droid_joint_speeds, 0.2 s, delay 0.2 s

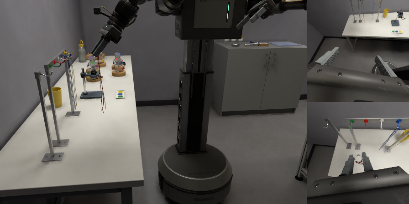R joints 107 -14 105 108 37 -4 66, 516 -597 1157, 21 -62 -76, -95 -32 0, 25. L joints 91 39 -61 136 -63 -2 -84, 428 47 1256, 22 -76 -62, -95 -2 -32, 110. Torso joints 841. Camera 1495 -473 1346, -92 10 -38, 11 99 0

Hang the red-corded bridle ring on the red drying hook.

[-0.04, 0.38, -0.06, -0.37, 0.01, 0.08, 0.01, 0.80, -0.01, 0.03, 0.01, 0.01, 0.01, 0.01, -0.01, 0.00, 0.000]
